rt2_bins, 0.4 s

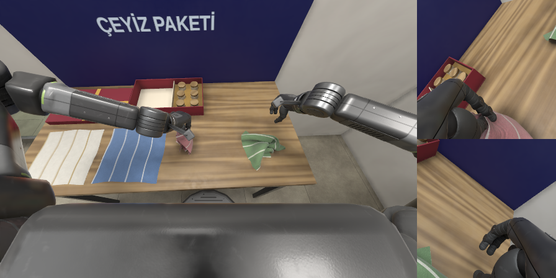R 434 -282 152, 0 0 -100, 100 0 0, 31, tips 15 24 124, 24 70 125, 6 70 125, -10 40 66, -21 39 59. L 374 95 116, 0 0 -100, -91 41 0, 0, tips 7 -53 119, 22 -51 126, 4 -71 126, -10 -43 56, -22 -42 51. Base. Head 0 60. Camera 64 -1 614, 49 0 -87, 0 -100 0

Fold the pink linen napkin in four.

0 128 128 128 128 128 128 174 128 128 128 128 128 128 128 128 128 128 128 128 128 128 128 142 114 108 128 128 128 255 128 128 128 128 128 128 128 128 128 128 128 128 128 128 128 128 128 128 128 128
